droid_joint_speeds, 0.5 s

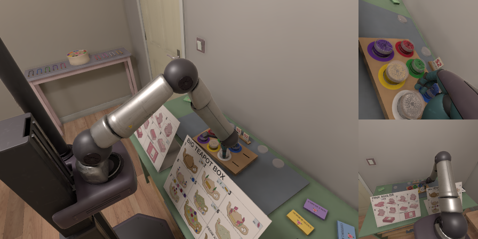R joints 13 59 -1 90 78 30 -124, 608 -31 66, 0 0 -100, 77 64 0, 58, tips 15 9 124, 24 83 125, 6 82 125, -10 42 57, -22 41 51. Torso joints 778. Base. Camera 113 -509 816, 36 70 -62, 86 -50 -7

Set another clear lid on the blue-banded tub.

[-0.03, -0.08, -0.05, 0.01, -0.07, 0.03, 0.14, 0.34, 0.000, 0.002, 0.000, -0.002, 0.001, 0.000, 0.000, 0.003, 0.000, 0.000, -0.003, 0.011, -0.001, -0.001, 0.008, 0.000, 0.000, 0.000, 0.000]
